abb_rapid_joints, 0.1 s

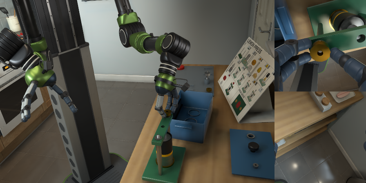R joints 34 -11 135 41 -105 53, 455 -356 333, 67 -24 -71, 1 -95 32, 126, tips 0 -75 146, 12 74 147, -12 74 147. L joints -17 21 80 36 -84 117, 585 2 202, 0 0 -100, 14 -99 0, 26, tips 0 22 144, 12 -21 146, -12 -20 146. Torso joints 827. Base. Camera 1102 -579 707, -67 58 -47, 69 72 -9
T_ROB_R: MoveAbsJ [33.6,-11.3,135.3,41.3,-105.3,52.6], vmax, fine, tool0;
T_ROB_R: g_MoveTo 126.1;
T_ROB_R: Set_thumb [0.0,-74.9,145.6];
T_ROB_R: Set_index [11.5,73.7,146.7];
T_ROB_R: Set_middle [-11.5,73.7,146.7];
T_ROB_L: MoveAbsJ [-16.8,21.4,80.3,35.9,-83.8,116.6], vmax, fine, tool0;
T_ROB_L: g_MoveTo 25.6;
T_ROB_L: Set_thumb [0.0,22.0,144.4];
T_ROB_L: Set_index [11.5,-21.1,146.3];
T_ROB_L: Set_middle [-11.5,-20.3,145.9];
Set_torso [827.5];
Set_base [0.0,0.0,0.0];

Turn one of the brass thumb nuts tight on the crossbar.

T_ROB_R: MoveAbsJ [33.5,-11.2,135.2,41.3,-105.3,52.7], vmax, fine, tool0;
T_ROB_R: Set_index [11.5,73.6,146.8];
T_ROB_R: Set_middle [-11.5,73.6,146.8];
T_ROB_L: MoveAbsJ [-20.1,16.6,87.2,18.8,-68.1,150.6], vmax, fine, tool0;
T_ROB_L: g_MoveTo 27.8;
T_ROB_L: Set_thumb [0.0,23.9,145.4];
T_ROB_L: Set_index [11.5,-22.1,146.3];
T_ROB_L: Set_middle [-11.5,-21.5,146.0];
Set_base [-0.1,0.0,0.0];
